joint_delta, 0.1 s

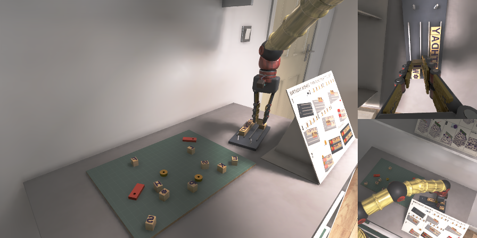R joints 44 49 19 58 0 54 40, 578 -524 77, 0 0 -100, 99 12 0, 23. Torso joints 244. Base. Camera 307 345 445, 59 -70 -40, -77 -64 -1

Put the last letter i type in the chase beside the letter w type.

R506516493483496508508496 B500500500
